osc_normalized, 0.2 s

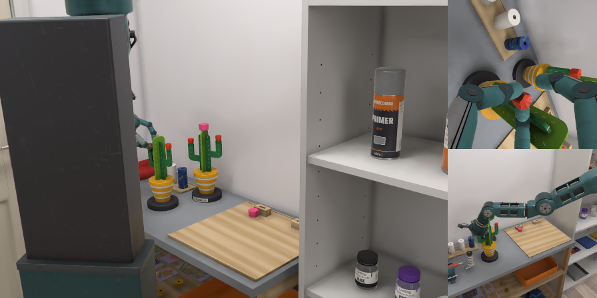R 717 114 209, 46 -51 -73, -20 -86 47, 23, tips 0 -8 148, 24 14 152, -20 12 151. Base. Camera -955 -389 724, 94 14 -30, 13 -99 -3

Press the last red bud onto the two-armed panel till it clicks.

[0.013, 0.019, 0.049, 0.000, 0.000, 0.000, 0.90, 0.000, 0.000, 0.000, 0.000, 0.000, 0.000, 0.000, 0.000, 0.000, 0.000, 0.000, 0.000]
